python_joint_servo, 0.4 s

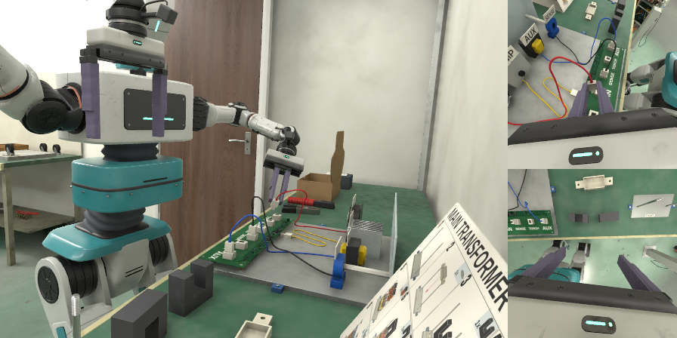R joints 148 52 -110 120 -47 97 -116, 304 -215 331, 0 0 -100, 0 -100 0, 128. L joints 80 103 -94 120 -52 58 -52, 334 310 117, 19 -66 -73, -82 -52 26, 20. Torso joints 355. Base. Camera 830 -628 364, -52 84 -15, 85 53 4
right.servo_j([2.585, 0.915, -1.921, 2.100, -0.822, 1.699, -2.018])
right.gripper.move(0.128)
left.servo_j([1.390, 1.797, -1.639, 2.087, -0.910, 1.008, -0.914])
left.gripper.move(0.020)
torso.move(0.355)
base.move(0.000, 0.000, 0.000)

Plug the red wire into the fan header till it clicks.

right.servo_j([2.585, 0.916, -1.921, 2.102, -0.823, 1.698, -2.017])
left.servo_j([1.417, 1.787, -1.929, 1.962, -0.511, 1.000, -1.775])
left.gripper.move(0.000)
